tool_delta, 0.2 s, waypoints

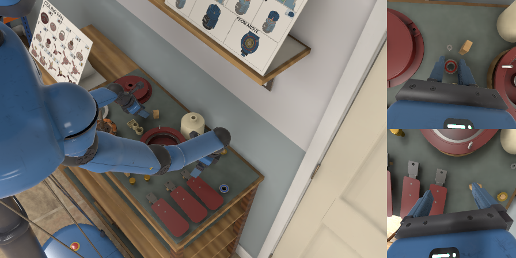R 111 1394 945, -27 96 11, 40 0 92, 94. L -136 1434 1250, 48 83 28, 51 0 -86, 34. Base. Camera 2284, 5 78 63, 100 -6 0

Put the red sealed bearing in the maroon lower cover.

R500500500 L512534480493500510467 B500500500
